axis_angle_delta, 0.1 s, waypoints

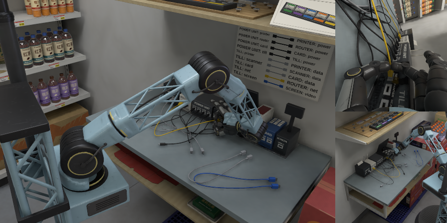R 800 172 60, -3 95 -30, 31 29 90, 0, tips 0 -14 157, 30 94 176, 0 8 159, -30 95 176. Base. Camera -126 -818 851, 47 73 -49, 85 -53 2

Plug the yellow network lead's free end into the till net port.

position: 0.5 0.1 -0.2; rotation: -0.24 -0.29 -0.93 2.6; thumb: 0.0 0.3 -0.1; index: 0.0 1.3 -0.7; middle: 0.0 -0.4 -0.2; ring: 0.0 1.2 -0.6
base: 0.0 0.0 0.0
